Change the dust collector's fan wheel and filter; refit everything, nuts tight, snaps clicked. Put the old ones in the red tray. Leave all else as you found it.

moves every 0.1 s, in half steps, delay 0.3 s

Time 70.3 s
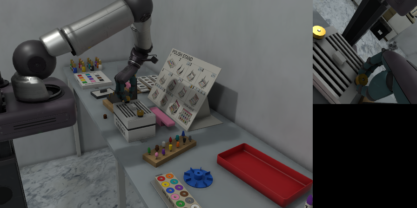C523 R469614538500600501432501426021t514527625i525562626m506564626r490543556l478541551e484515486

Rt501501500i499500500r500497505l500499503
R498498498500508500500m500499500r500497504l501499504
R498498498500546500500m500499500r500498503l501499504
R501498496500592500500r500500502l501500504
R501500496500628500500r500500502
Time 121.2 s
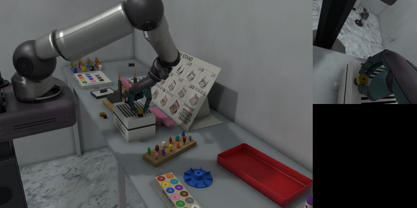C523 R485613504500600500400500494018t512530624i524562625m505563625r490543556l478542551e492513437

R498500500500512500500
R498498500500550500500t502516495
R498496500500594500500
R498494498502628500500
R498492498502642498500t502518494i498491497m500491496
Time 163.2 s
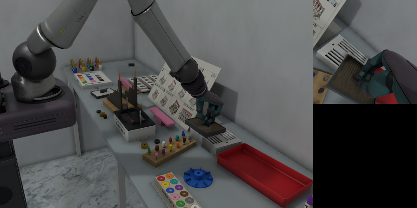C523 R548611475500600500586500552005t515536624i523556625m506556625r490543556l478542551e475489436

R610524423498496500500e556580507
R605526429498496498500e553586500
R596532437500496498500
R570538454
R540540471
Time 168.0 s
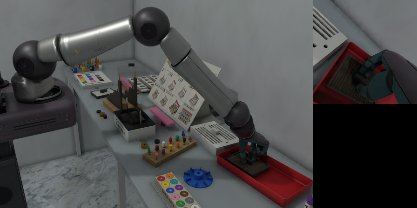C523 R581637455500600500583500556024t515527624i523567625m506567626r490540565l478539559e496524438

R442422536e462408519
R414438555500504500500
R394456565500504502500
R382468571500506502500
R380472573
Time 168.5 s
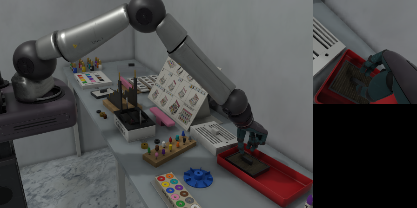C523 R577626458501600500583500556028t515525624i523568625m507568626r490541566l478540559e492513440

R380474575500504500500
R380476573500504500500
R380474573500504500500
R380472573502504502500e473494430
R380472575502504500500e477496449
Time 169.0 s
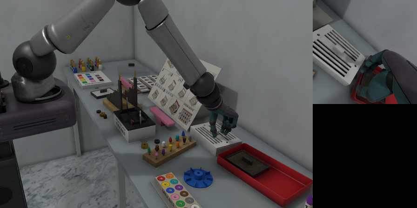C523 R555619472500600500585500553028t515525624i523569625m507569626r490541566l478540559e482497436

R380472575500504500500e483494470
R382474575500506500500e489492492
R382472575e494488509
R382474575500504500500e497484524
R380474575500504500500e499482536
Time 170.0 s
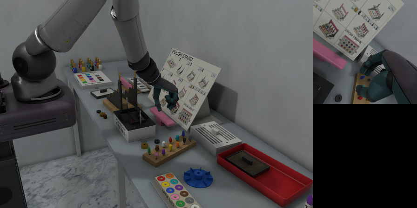C523 R507608502501600500588499547028t515525624i523569625m507569626r490541566l478540559e476493426

R396544564
R419570550502504500500
R449586531
R473588515e553594563
R489576504500500500500e539580540
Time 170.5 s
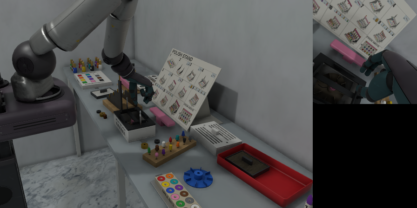C523 R483610517500600500590500544028t515525624i523569625m507569626r490541566l478540559e482496444

R494560499
R499540496
R498522498
hold
hold
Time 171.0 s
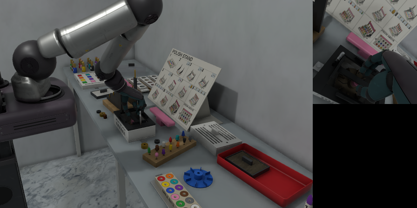C523 R477626521500600500590500543028t515525624i523569625m507569626r490541566l478540559e492513457

hold
hold
hold
R500498498
R501498496
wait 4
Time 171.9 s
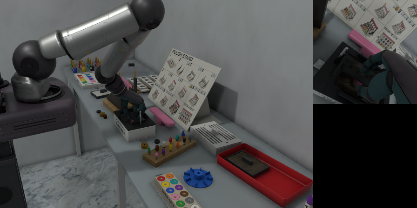C523 R477629521500600500590500543028t515525624i523569625m507569626r490541566l478540559e493516458

Rt500506500i500495500m500494500
hold
Rt500506500i500495500m500494500
Rt500505500i500495500m500494500
Rt500505500i500495500m500494500
Rt500505500i500495500m500494500
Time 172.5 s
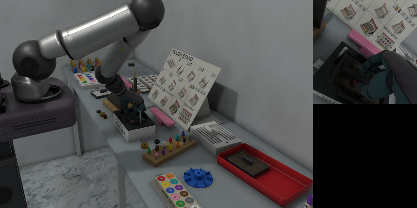C523 R477629521500600500590500543019t515530625i523564625m506564626r490541566l478540559e493516458

Rt500500499i500495500m500499499
Rt500505498i500498499m500496498
Rt501513495i499495497m499493496r500500498l501500499
Rt502521493i498492496m499489495r500500497l501500497
Rt502522492i498490496m499488494
Rr500500497
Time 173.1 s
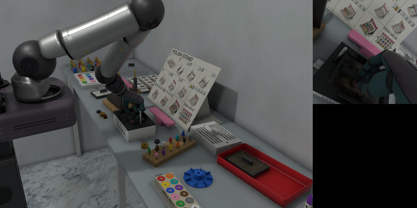C523 R477629521500600500590500543011t515533624i524559626m507559626r490541566l478540559e493516457

Rm499488495r500500497l500500498
Rl500500498
Rr500500497l501501498
Rl501501498
R498494498i499491497r500500497l500501498
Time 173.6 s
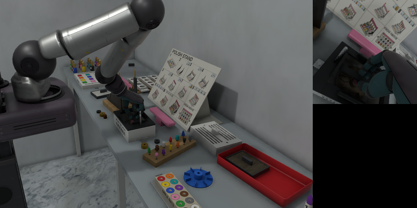C523 R477629521500600500590500543009t515535624i523559625m507559626r490540561l479540556e493516458

R498476498
R498454498r499501498l500500498
R498430498e470434474
R498416500e462422466
R498410500i498490497r500501499l500501499e452416462
R500408498e445414459
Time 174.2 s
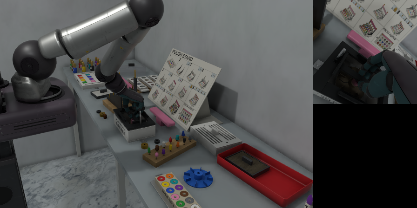C523 R477626521500600500590500543009t515535624i524559625m506559626r490541558l479541552e492513457

R511410494e440418452
R529416489r500501499e438424441
R563434479e446442429
R595452469e457462425
R622468460e470480425
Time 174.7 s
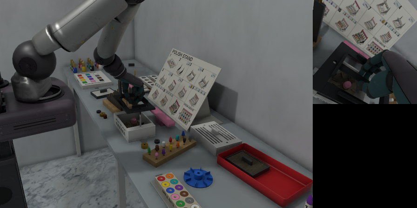C523 R477609521500600500590500543009t515535624i523559625m506559626r490542556l478542551e483496449

R633478456e478492433
R637482453e485500442
R637484453e491506453
R639482453e497510461
R639482455e504516468
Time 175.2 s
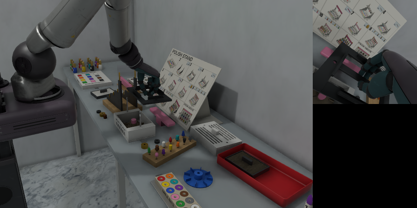C523 R496599515500600500590500543008t515535624i523559625m506559626r490543556l478542551e474488435

R639482455e512522472
R639482455e519530473
R637482455e526540472
R637486455
R630502458
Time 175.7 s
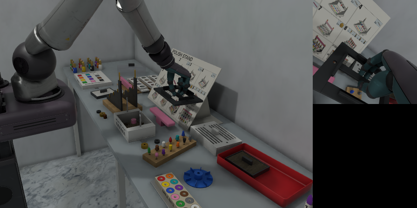C523 R524596507500600500590500543009t515535624i523559625m506559626r490543556l478542551e474491427

R622524460
R604558465
R589588470
R574608475
R563610481
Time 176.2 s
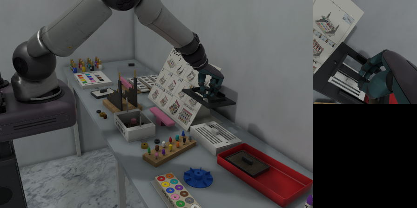C523 R552595498500600500590500543008t515535624i523559625m506559626r490543556l478542551e481501421

R541596486
R523574494
R507546495
hold
hold
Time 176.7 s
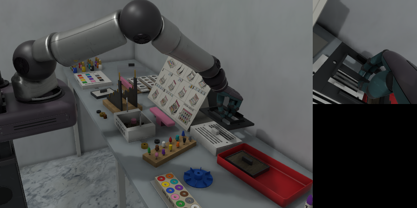C523 R568615493499600500590500543008t515535624i523559625m506559626r490543556l478542551e491520422

hold
R498498502
hold
hold
hold
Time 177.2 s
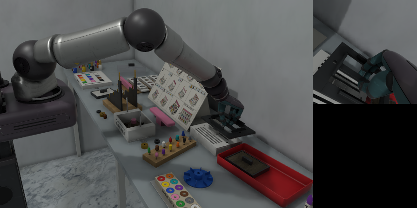C523 R569621492500600500590500543008t515535624i523559625m506559626r490543556l478542551e493523423

R498496502
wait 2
R494516501500502500500
R494534499
R492548498
R496550499500502500500t502520493i498490496
R496542499
R498534502
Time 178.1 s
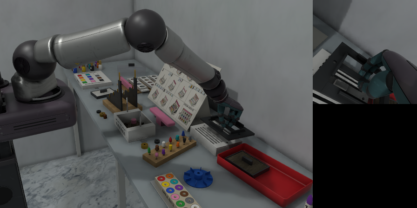C523 R569624493500600500591500542008t515535624i523559625m506559626r490543556l478542551e493524424

R498520500
hold
hold
hold
Rt502515495i499493497m500492496
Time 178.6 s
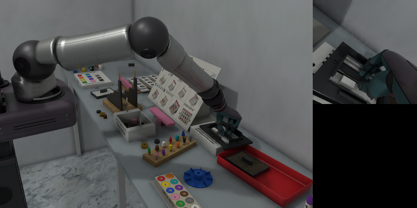C523 R569632493500600500591500542009t515535624i523558625m506558626r490543556l478542551e495528426

Rt501505499i500497499m500497499
R498498500t500499500i500501500m500501500
Rt500497500i500503500m499503500
Rt500496500i500505500m500505500
Rt500491499i500510500m500510499r500500503l500499504
Rt500493500i500507501m500508500r500499504l500499503
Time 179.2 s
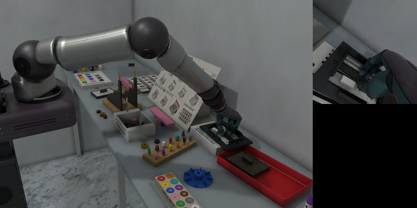C523 R569632493500600500591500542011t515533625i523559625m507559626r490543556l478542551e495528426

Rt500496500i500504500r500498507l501498506
Rm500501500r500499504l500499503
Ri501500500r500500504l500500503
Rr500500502l500500502
Rr500500502
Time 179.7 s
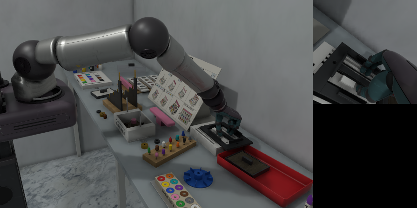C523 R569632493500600500591500542029t515525624i523568625m506569626r490541561l479540555e495528426

Rr500500502
Rr500500502l500500501
hold
Rr500499501
Rl501500501
R498488500
R498466500
R489440502t500499500i500501500m500501500
R474420507
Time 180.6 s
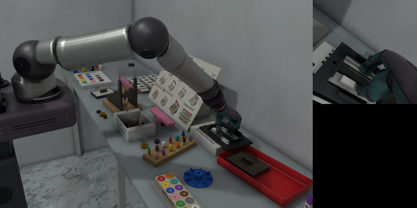C523 R569632493500600500591500542028t515525624i524569626m506569625r490540566l479540559e495528426

R444422518
R411440528e470426498
R385460535e469430502
R372472539e471442501
R368474540e474450497
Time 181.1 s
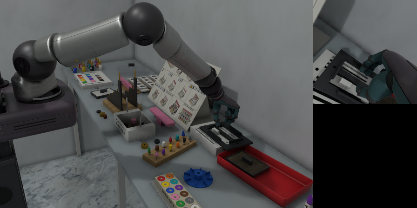C523 R564620494500600500591500542030t515524624i524569626m506569626r490540566l479540560e492520425

R366476539e478460500
R366476539e481464503
R366478539e484470507
R368476540500498500500e488472512
R368476542e490474519
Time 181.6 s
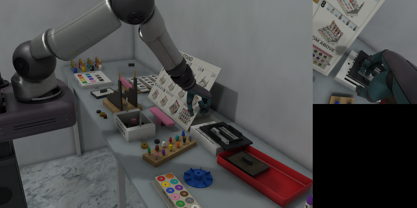C523 R539614502500600500591500542030t515524624i524570626m506569626r490540566l479540560e486508425

R368476542e493476527
R368478542e495480536
R368486540e502488543
R368500540e514502556
R370520538e529522571
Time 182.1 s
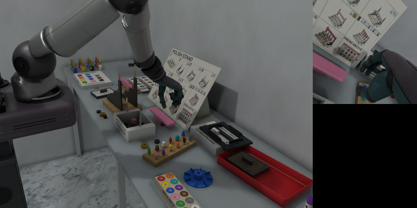C523 R512609511501600500591499542030t515524624i524570626m506569626r490540566l479540560e483502427

R375542537e543544586
R392564532500498502500e549566593
R416582523e550586591
R446590514e545592576
R470588507e536588556
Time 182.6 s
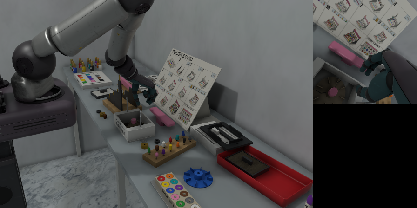C523 R486612519500600500591499542030t515524624i524570626m506570626r490540566l479540560e487503439

R487574502e525574537
R496558499e518556522
R498538498
R498522498
hold
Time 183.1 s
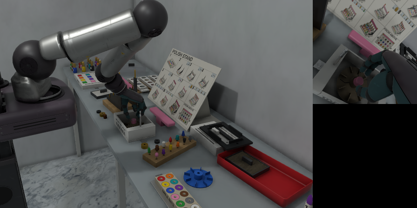C523 R477629521500600500590500543030t515524624i524570626m506570626r490540566l479540560e496520453

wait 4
R500498498
R501498496
hold
hold
hold
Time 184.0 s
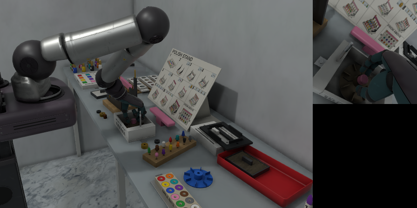C523 R477633521500600500590500543030t515524624i524570626m506569626r490540566l479540560e497525455

hold
Rt500505500i500494500m500495500
hold
Rt500505500i500494500m500494500
Rt500505500i500494500m500494500
Rt500504500i500494500m500494500
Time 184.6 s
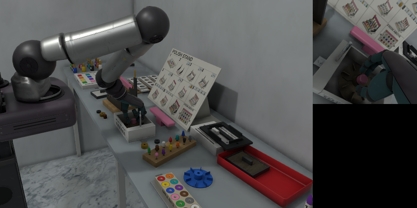C523 R477633521500600500590500543026t515526624i524567626m506567626r490540566l479540560e497525455

Rt500502500i500494500m500499500
Rt501509497i499495498m500495497
Rt503527489i497487494m499487493r500500497l500500498
Rt505542478i496479490m499479489
Rt505539480i496480491m499480490r500500497l500500497
Rt505539479i495480491m498479489r500500497
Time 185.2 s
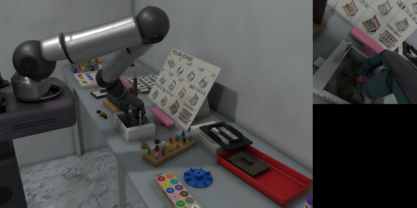C523 R477633521500600500590500543016t515530625i525560626m506562626r490540566l479540560e497525455

Rt505543475i492481491m494476487r500500497l501501498
Rt505540478i494482492m496477488r500500497l501501498
Ri495480491r500500497l501501498
Rt508541476i498477489m500477487l500500498
Rt507541476r500501497l500500498
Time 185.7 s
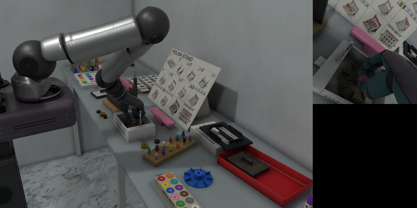C523 R477633521499600500590500543010t515534623i525558625m504561625r490540562l479540556e497525455

Rl500500498
R501492496
R500488498r499501499l500501498
R502482498
R502476498
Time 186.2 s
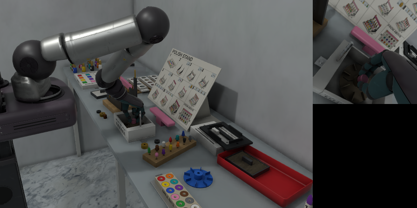C523 R477633521499600500590500543012t515534623i523559625m506561626r491541558l479541553e497525455

R501474496m499476486r500501499
R500480498
Rt504534482i497482492m499479488r500501499
Rt502528488i498485494m501482491r500501499
R498498498
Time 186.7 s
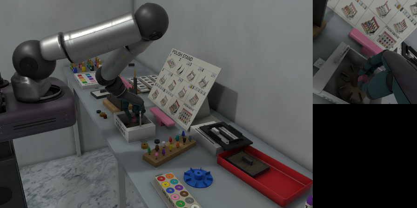C523 R477630521500600500590500543010t515535623i523559625m506562626r490542557l478542551e496522454

Rt503530487i497486494
hold
Rt506531486i497488495
R498488498t507526490i498491497m496485493
R498466498t507522493i499494498m496487494e490474486
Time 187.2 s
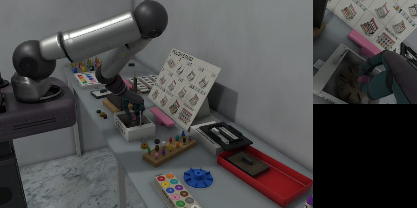C523 R477629521500600500590500543012t513533624i524557625m509562625r490543556l478542551e496521454

R503444496t506518494i499495498m497488495e482452476
R511428494t504516495m499489495e473436462
R531422486t501513496m500490496e464424444
R556420476t500512496i498494498m500491496e454418422
R581434462t499512496m500492496e452428409
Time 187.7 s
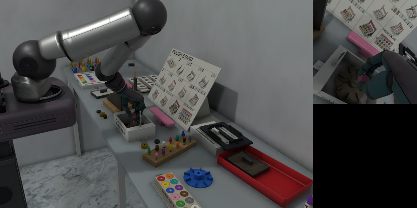C523 R477625521500600500590500543012t516533624i525559625m506562625r490543556l478542551e495517452

R602458454t499511497i498495499e458450409
R611496450m500493497e477486420
R613532450t499511497e500522437
R604562455e519552453
R596580457t500514496i499495498m500492497e530570463
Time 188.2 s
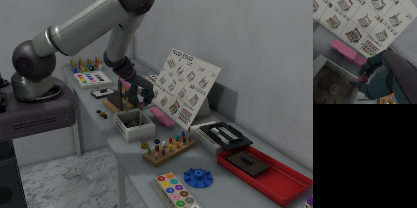C523 R489611516500600500590500543013t516532624i524559625m506561625r490543556l478542551e486503437

R576594464t500515495i499494498e535584474
R552600473t500516494m500491496e538594485
R527598487t500516495e536594491
R509584496t500515495
R500566498t500512496i499495498m500492496
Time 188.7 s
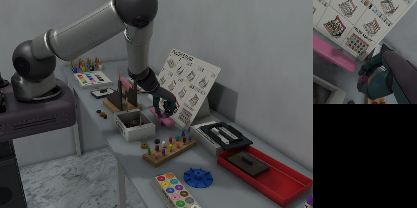C523 R510622507499600500590501543013t516532624i524559625m506561625r490543556l478542551e489511427

R498548498t500509497i499496498m500493497
R498532500
R498518500t500510497i499497499
hold
hold
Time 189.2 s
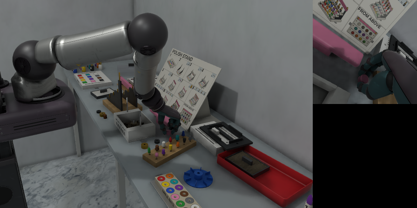C523 R514639506499600500590500543013t515532624i524559625m506561625r490543556l478542551e495527426

hold
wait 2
Rt500505499i499498500m500497499
Rt500501500i500499500m500499500
Rt500498500i500502500m500502500
Rt500496500i500504500m500504500
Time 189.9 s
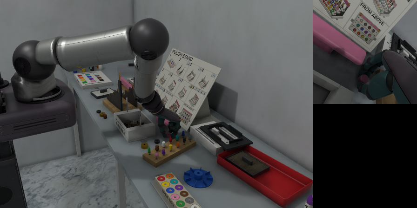C523 R514642506500600500590500543013t515532624i524559625m506561625r490543556l478542551e495529427

Rt500493500i500510500m500507500r500499502l500499501
Rm500507500r500498506l501497503
Rt500497500i499506500m500504500r500499504l500498505
Rm500501500r500497504
Rr500499505l500500502
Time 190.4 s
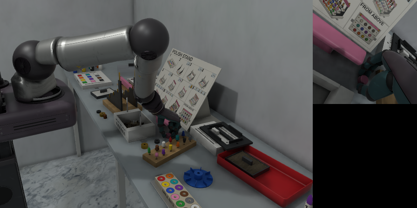C523 R514641506500600500590500543022t515528624i524563625m506566625r490543556l478542551e495529427

Rl500500502
hold
Rr500500502
Rr500500501l501500502
hold
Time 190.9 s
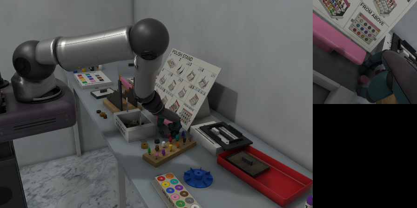C523 R514641506500600500590500543030t515524624i524569625m506569625r490540564l478539556e495529427

R498496500
R498478500l500500501
R498456500l500500501e488460498
R498428500e478434496
R494408501t500498500i500502500m500501500e470416498
R476396508e463404503
R456394516i500501500e459404512
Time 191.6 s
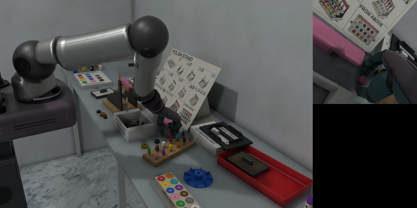C523 R514639506500600500590500543030t515524624i524569625m506569625r490540566l479539559e495527427

R434400526m500501500e459410521
R418406533e460416529
R407416539e467430536
R401432540e473444544
R396472541e499482559
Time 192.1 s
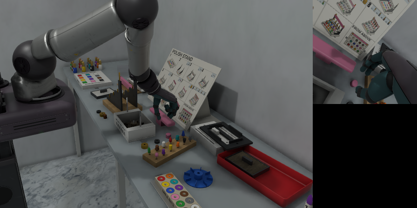C523 R508619508500600500590500543033t515523624i524571625m506570625r490540566l479539559e488509427

R396514541e526522576
R403556538e550562591
R418580533e557586596
R441596523e555600586
R465600514e548602568
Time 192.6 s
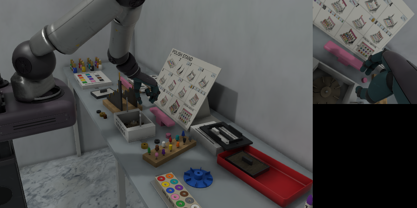C523 R489609516500600500590500543033t515523624i524571625m506571625r490540566l479539559e485500437

R483592503e536592548
R494580499e526578534
R496562497e519558520
R498546498e511544516
R498526498e507526507
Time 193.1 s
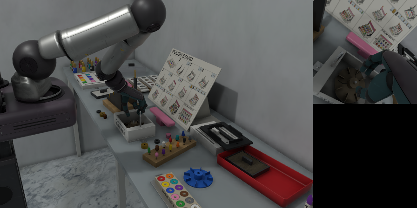C523 R477627521500600500590500543033t515523624i524571625m506571625r490540566l479539559e495519453

hold
hold
hold
Rt500503501i500495500m500495500
hold
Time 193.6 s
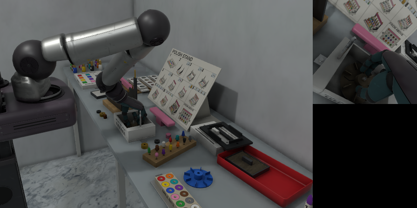C523 R477636521500600500590500543032t515524624i524571625m506571625r490540566l479539559e498527456

Rt500504500i500495500m500495500
R500500500t500505500i500495500m500495500
Rt500506500i500495500m500495500
Rt499500500i500497500m500499500
Rt501511497i499496499m500496498r500501499l500500499
Rt502522493i499491497m500491496r500500497l500500497
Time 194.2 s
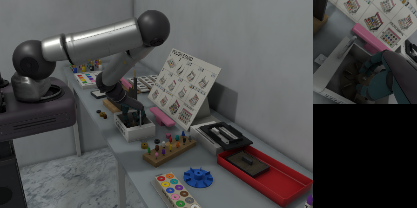C523 R477636521500600500590500543023t515527625i524565626m506566625r490540566l479539559e498527456

Rt503530488i498487495m499487494l501500497
Rt503528489r500500497
Rt502521493i498490497m499489496r500500497l501501498
Rt502519494l500500498
Rr500500497l500500498
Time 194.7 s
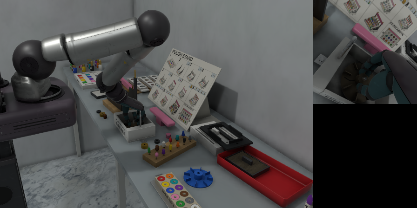C523 R477636521500600500590500543019t515530624i524563625m506564625r490540563l479539557e498527456

Rr500500497l500500498
hold
Rr500501498l500501498e493484517
Re479454545
Re464428572
